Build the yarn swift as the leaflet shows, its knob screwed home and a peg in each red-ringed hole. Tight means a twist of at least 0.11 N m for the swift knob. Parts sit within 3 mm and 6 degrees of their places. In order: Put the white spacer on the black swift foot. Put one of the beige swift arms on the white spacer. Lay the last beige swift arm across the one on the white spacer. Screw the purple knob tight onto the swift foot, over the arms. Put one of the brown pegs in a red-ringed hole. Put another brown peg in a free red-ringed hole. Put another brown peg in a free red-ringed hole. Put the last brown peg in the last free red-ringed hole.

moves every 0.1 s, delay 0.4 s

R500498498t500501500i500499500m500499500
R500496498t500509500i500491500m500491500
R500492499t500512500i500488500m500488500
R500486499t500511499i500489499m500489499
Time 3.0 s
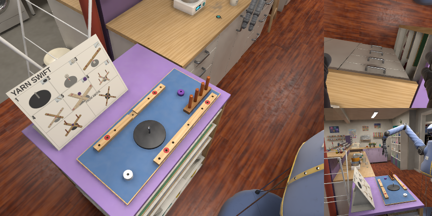C554 R610665495500600499445500416152t500408677i515590678m485590678e710551455

R500479498t500508499i500490499m500490499
R501479498t500506500i500489500m500489500
R501485498t500506500i500488500m500488500
R500492498t500506500i500488500m500488500
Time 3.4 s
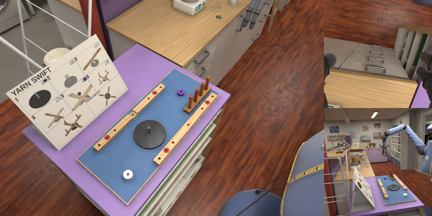C554 R610663495500600499445500416138t500419677i515579679m485579679e710550455

Rt500507500i500488500m500488500
Rt500508500i500488500m500488500
Rt500509500i500488500m500488500
Rt500509500i500488500m500488500
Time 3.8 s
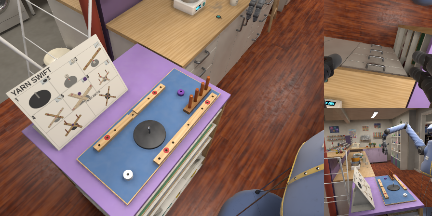C554 R610656495500600499445500416116t500427677i515566678m485566678e711547451

Rt500509500i500488500m500488500
Rt500510500i500488500m500488500
R501497497t500510500i500489500m500489500
Rt500511500i500495500m500495500
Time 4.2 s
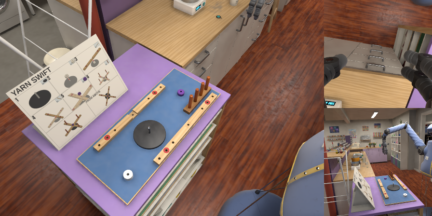C554 R610655495500600499445500416092t500437677i515551678m485551678e710546451

Rt500512500i500496500m500496500
R500498498t500512500
Rt500502500i500497500m500497500
Rt500510498i500490498m500490498
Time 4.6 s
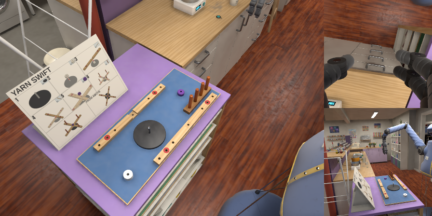C554 R611655495500600499445500416066t500449677i515537678m485537678e710546451

Rt500503500i500498500m500498500
Rt500513497i500493498m500493498
Rt500500501i500505501m500505501
hold
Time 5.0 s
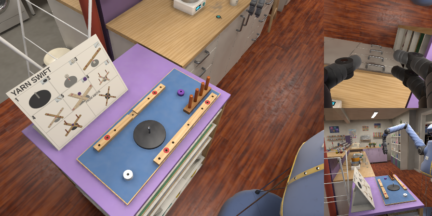C554 R610655495500600499445500416052t500459677i515534678m485534678e710546451

R501498499500500501500
R502498499
R502498499500500501500t500499500
R501498498500501502500
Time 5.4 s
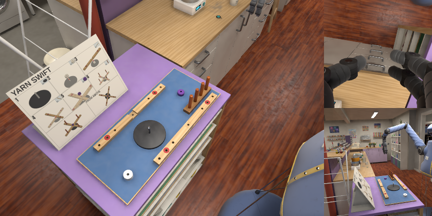C554 R610655495500600499445500416041t500467676i515531677m485531677e710546451

R502498498500501502500
R503498499499500502500
R502498499499500502500
R502498499499501502500
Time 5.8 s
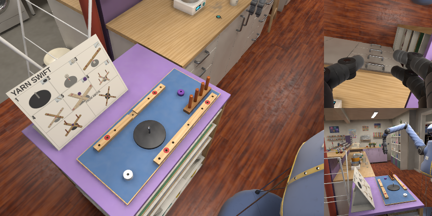C554 R611655495499600499445498416048t500464677i515534678m485534678e712547451

R502498499500501503500
R503498499500500503500
R503499498499500503500
R502499498499501504500
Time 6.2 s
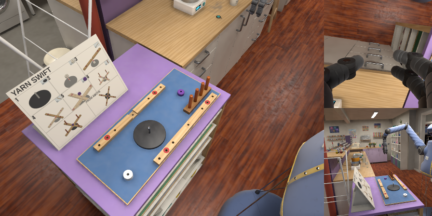C554 R612655495495600498444496417048t500464677i515534678m485534678e716549452

R502498499499501504500e513510503
R502498499499501504500
R502498498499501504500
R502499498498500504500
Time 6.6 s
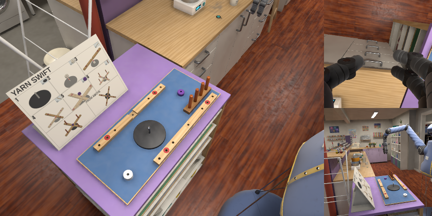C554 R613655495490599497444492417048t500464677i515534678m485534678e721553453

R502499498498500505500
R501499498499500505500
R500498497499500505500
R500499497498501505500
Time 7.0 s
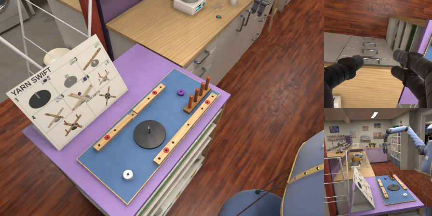C554 R613655495484599495444487418048t500464677i515534678m485534678e727557453

R500499497498501505500
R499500496498500506500
R498499496498500506500
R498499496498500506500e514520504
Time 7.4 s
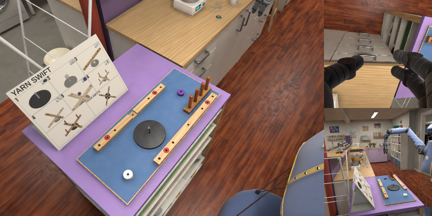C554 R613655495477597493445481419048t500464677i515534678m485534678e734564455

R496499495498499506500
R495498495498499507500
R495498495498500507500
R494499494498499507500
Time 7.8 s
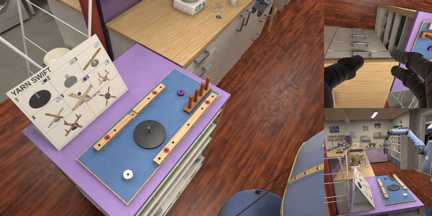C554 R612655494468594490446473420048t500464677i515534678m485534678e741573457

R493498493498499507500
R492498492498499507500
R490497492497498507500
R489497491497498507500
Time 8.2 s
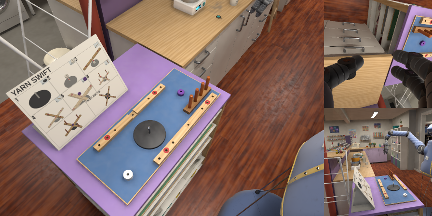C554 R610655492459590487450465420048t500464677i515534678m485534678e747582459

R488497491497498508500e507534510
R487495490498498508500e506536511
R487494489498498508500e503534510
R486495488497498508500e500533510
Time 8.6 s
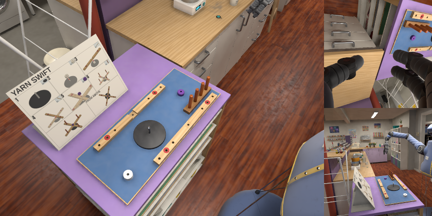C554 R605654489450585482456457421048t500464677i515534678m485534678e751593462

R484494488497497508500e499533511
R483494489497497507500e496532512
R482495488496497507500e494532512
R481495488495497507500e493532512
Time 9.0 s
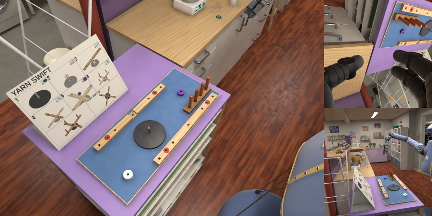C554 R599653485441577477464450421048t500464677i515534678m485534678e753607466

R479495489495497507500e491530512
R478497489495497506500e487530513
R477498489494497506500e485528512
R476499489493498505500e484525512
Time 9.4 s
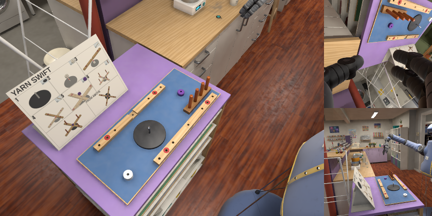C554 R591651480434569470474442423048t500464677i515534678m485534678e751621472

R475500489493498504500
R474501489493497503500
R474501488493496503500e477521512
R472501487493496502500e476516510
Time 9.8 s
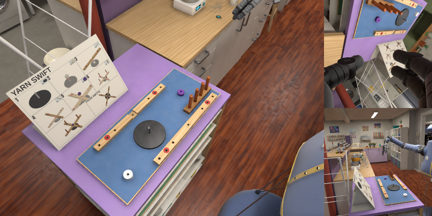C554 R582650476429560462483433427048t500464677i515534678m485534678e744637479

R472501486493497502500e474518511
R469500483493496501500e467521511
R468501481494496501500e466516512
R468500480494496501500e466514511
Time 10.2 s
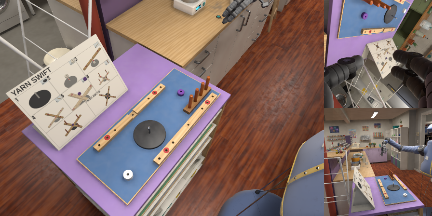C554 R570651471429552452489425434048t500464677i515534678m485534678e732649486

R468499479494495500500e464513509
R468499477494495499500e462510509
R468499476495495499500e461509508
R468499474495495499500e461507507
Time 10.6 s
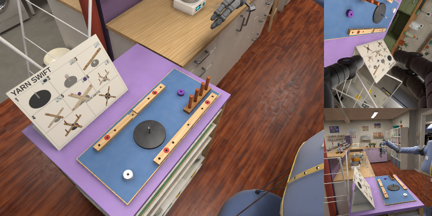C554 R556652464432546443494419442048t500464677i515534678m485534678e717657491

R467498472496495498500e459506505
R468497470497494498500e456502505
R468497469497494497500e457500503
R468497468497495497500e457499502
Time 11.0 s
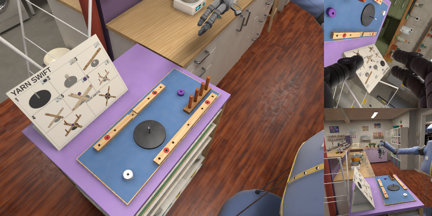C554 R541652454438541434497414449048t500464677i515534678m485534678e698662496

R469496466498494497500e456497500
R470495464499494497500e456493499
R471496463499494496500e456490498
R473496463500494496500e458489496
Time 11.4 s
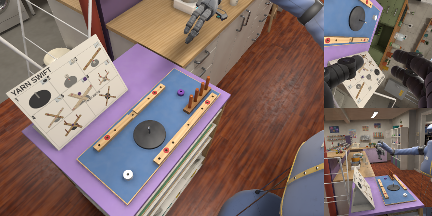C554 R527652441446540426498411454048t500464677i515534678m485534678e678663498

R474495462501495496500e457488495
R475495461501495495500e457486493
R476496459501495495500e458484492
R477496459502495496500e460483490
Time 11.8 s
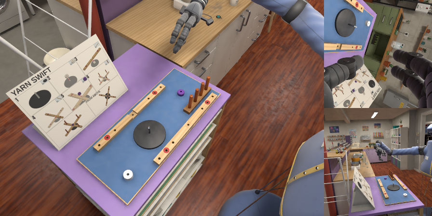C554 R513651426456541420497410455048t500464677i515534678m485534678e657660498

R478496460503495496500e459479490
R480496460504495496500e460479487
R481496460504495496500e462476486
R483498460504496495500e464476483
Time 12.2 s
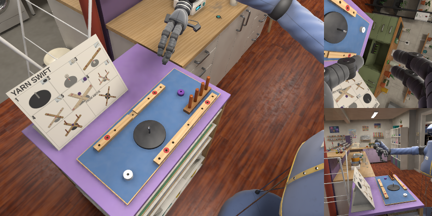C554 R502649409466545417495411454048t500464677i515534678m485534678e637653495

R484498461505496495500e464475483
R485498461506496496500e465475482
R487498462506497496500e468473480
R488500463506497496500e470472479
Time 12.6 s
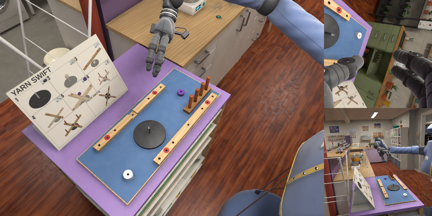C554 R493649392476551417493414449048t500464677i515534678m485534678e618643489

R489500465507497496500e471474479
R490501466507498496500e472474477
R490502467507498496500e474473476
R491501468508498497500e475473475
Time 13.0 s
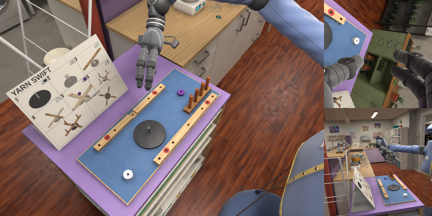C554 R487649376485559421490420441048t500464677i515534678m485534678e602631481

R492502469508498497500e477472474
R493502471508499497500e479472474
R494503473508499497500e480474473
R494503475508499497500e481474472
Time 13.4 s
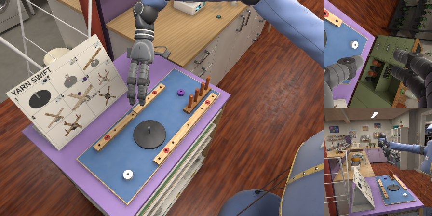C554 R482650361493568427487427433048t500464677i515534678m485534678e589619470

R494504476508500498500e483475472
R495503477508500498500e484475471
R495503479509500498500e485476470
R495503481509500498500e486477470
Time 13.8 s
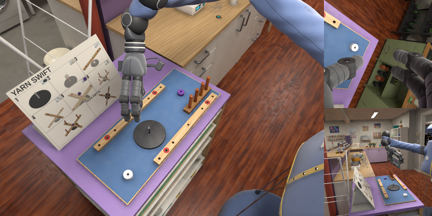C554 R478652350498576435485436425048t500464677i515534678m485534678e579606458

R496504482508500498500e487478471
R496504483508501499500e489479472
R496504485508501499500e490480471
R496503486508501499500e491481471
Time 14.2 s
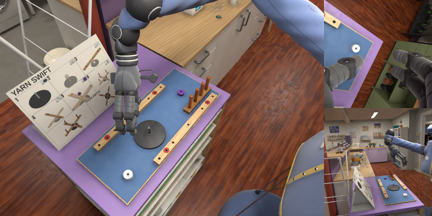C554 R476655341501584445484446417048t500464677i515534678m485534678e572595446

R496502487508501500500e491482471
R496503488508501500500e492483472
R497503490508501500500e493484472
R497502491508501500500e494485472
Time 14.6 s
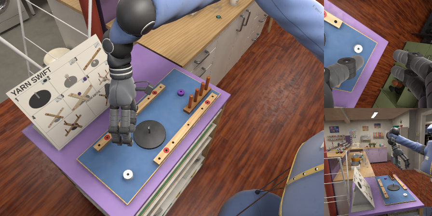C554 R474657335503590456481457412048t500464677i515534678m485534678e567585433

R497502491507501500500e494487473
R496500492507501500500e495487474
R497501493507501500500e495488474
R497501493507501501500e497489476
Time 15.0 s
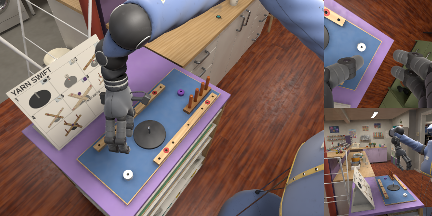C554 R472659331504594467480468407048t500464677i515534678m485534678e565577421

R497501495506502501500e497490477
R498500495506502500500
R498500496506501500500
R498500496505501501500
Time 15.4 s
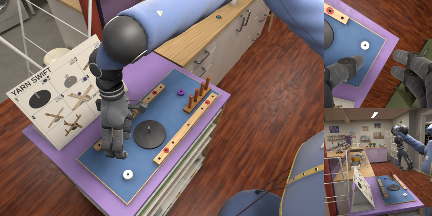C554 R470660328503597476478478405048t500464677i515534678m485534678e563571410

R498499496505501501500e499492481
R498499497505501501500e499491479
R498499497505501501500
R499499498504501501500
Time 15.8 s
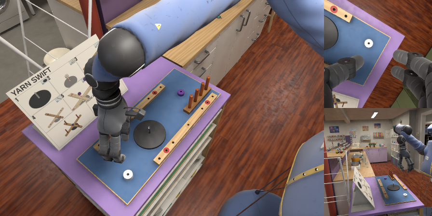C554 R468660327503599485476486404048t500464677i515534678m485534678e562566400

R499499498504501501500
R499499498503501500500e499496485
R499499498503501500500
R499498498503501501500
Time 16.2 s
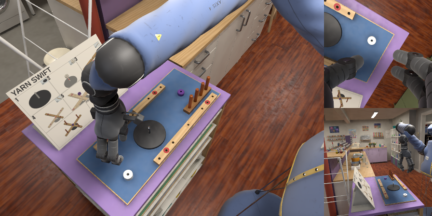C554 R467660326501600492475492404048t500464677i515534678m485534678e562563393

R499498499503501501500
hold
R500499499501500500500
R500499499501500500500
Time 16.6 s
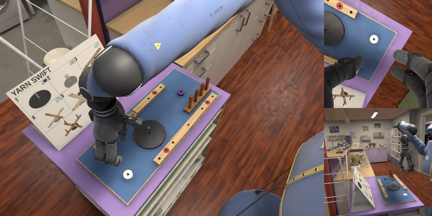C554 R466660326501600497473497404048t500464677i515534678m485534678e562561387

R501499499501500501500
R502499499501500501500
hold
hold
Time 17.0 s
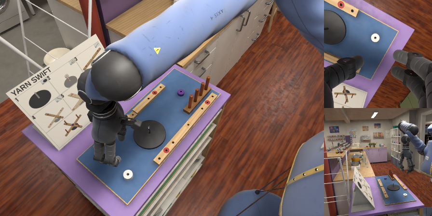C554 R466660326501600499473499404048t500464677i515534678m485534678e562560384

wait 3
R501499500
hold
hold
R501505500
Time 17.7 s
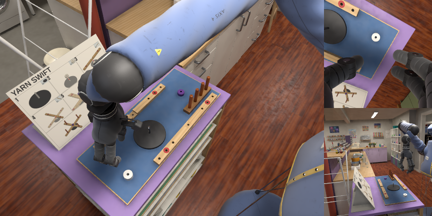C554 R466660326500600500473500404048t500464677i515534678m485534678e562560384

R502514501
R502527502e492513507
R502538502
R503545503500500500500
R503550504
R503551503e485529513
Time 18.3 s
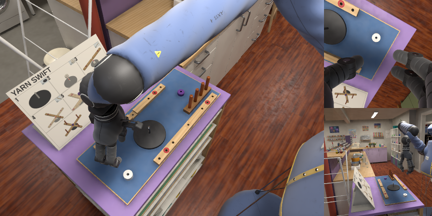C554 R466664327500600500473500404048t500464677i515534678m485534678e561561385

R504550503e486528510
R504547502e486528509
R503542502e488526508
R502529502
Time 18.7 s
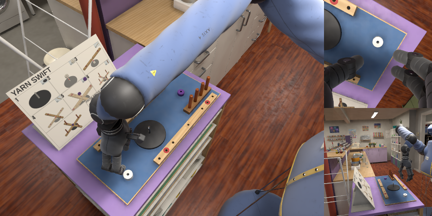C554 R467684328500600500473500404048t500464677i515534678m485534678e556571391

R502517501
R501506500
R501501499
R501499499
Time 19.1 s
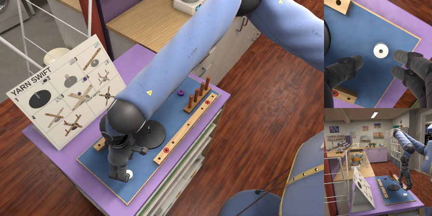C554 R468705330501600500473500404048t500464677i515534678m485534678e550582395

hold
hold
R501501498
R501504497
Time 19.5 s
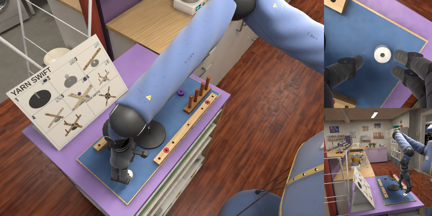C554 R468710330500600500473500404048t500464677i515534678m485534678e549585396

R501509496
R501514495
R501516496
R501515498
R501511500
